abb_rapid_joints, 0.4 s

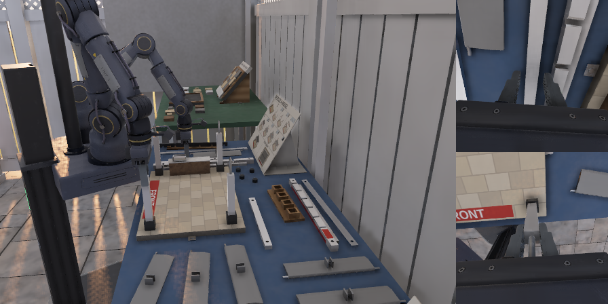R joints 39 -14 -39 140 -23 33 -34, 82 -415 968, 1 0 -100, -46 -89 0, 21. L joints -18 61 -1 97 -35 32 24, 452 43 824, 0 0 -100, -43 -90 0, 35. Torso joints 576. Base. Camera -249 -1385 1428, 51 78 -35, 83 -55 -2
T_ROB_R: MoveAbsJ [38.7,-14.0,-39.3,140.2,-23.1,32.6,-34.0], vmax, fine, tool0;
T_ROB_R: g_MoveTo 21.3;
T_ROB_L: MoveAbsJ [-18.3,61.5,-1.4,97.5,-35.2,32.1,23.7], vmax, fine, tool0;
T_ROB_L: g_MoveTo 35.2;
Set_torso [576.3];
Set_base [0.0,0.0,0.0];

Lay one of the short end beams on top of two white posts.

T_ROB_R: MoveAbsJ [37.6,-11.4,-42.2,140.7,-21.1,29.3,-36.6], vmax, fine, tool0;
T_ROB_R: g_MoveTo 42.3;
T_ROB_L: MoveAbsJ [-17.3,65.8,-1.7,95.9,-38.0,29.6,25.9], vmax, fine, tool0;
T_ROB_L: g_MoveTo 0.3;
Set_base [-0.1,0.1,0.0];
